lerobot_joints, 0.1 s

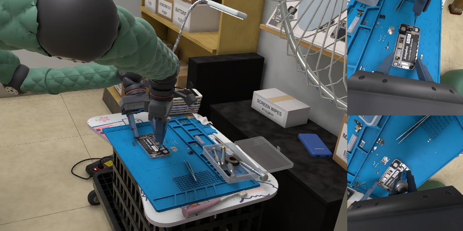R joints 91 24 -115 96 88 -66 90, 760 -9 72, 0 0 -100, -30 -95 0, 10. L joints 20 29 -28 107 61 -74 144, 729 104 24, 22 -64 -74, -94 -33 0, 57. Torso joints 437. Base. Camera 645 -1005 618, 14 89 -43, 99 -12 6
{"right_j1.pos": 91.2, "right_j2.pos": 24.0, "right_j3.pos": -114.7, "right_j4.pos": 96.0, "right_j5.pos": 87.8, "right_j6.pos": -65.5, "right_j7.pos": 89.8, "right_grip.pos": 9, "left_j1.pos": 19.7, "left_j2.pos": 28.6, "left_j3.pos": -27.7, "left_j4.pos": 106.5, "left_j5.pos": 60.6, "left_j6.pos": -73.7, "left_j7.pos": 143.8, "left_grip.pos": 51, "t1.pos": 436.8, "forward.pos": 0.0, "left.pos": 0.0, "turn_left.pos": 0.0}

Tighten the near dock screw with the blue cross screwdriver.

{"right_j1.pos": 90.8, "right_j2.pos": 23.9, "right_j3.pos": -114.4, "right_j4.pos": 95.8, "right_j5.pos": 87.7, "right_j6.pos": -65.6, "right_j7.pos": 62.8, "right_grip.pos": 0, "left_j1.pos": 19.5, "left_j2.pos": 28.6, "left_j3.pos": -27.9, "left_j4.pos": 106.2, "left_j5.pos": 60.2, "left_j6.pos": -73.5, "left_j7.pos": 143.6, "left_grip.pos": 52, "t1.pos": 439.9, "forward.pos": 0.0, "left.pos": 0.0, "turn_left.pos": 0.0}
